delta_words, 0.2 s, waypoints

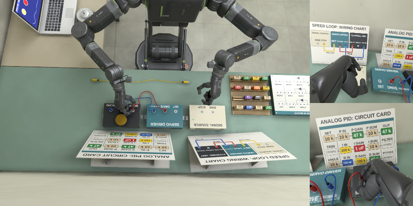R -83 1165 272, 61 74 -27, -39 -2 -92, 3, tips 17 34 106, 18 58 108, 7 45 63, -10 43 56, -22 42 51. L 255 1070 313, -60 77 -23, -35 0 94, 14, tips 17 -26 107, 17 -68 108, 6 -43 74, -10 -40 66, -22 -39 60. Base. Camera 2066, 3 97 26, 100 -3 0

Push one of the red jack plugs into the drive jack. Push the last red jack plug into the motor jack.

R down 6 tipaway 0 close 3t501516491i504483488m500500500r500500500l501499501 L down 1 near 1 tipaway 0t500500500i500500500m500500500r500500500l500500500 B500500500
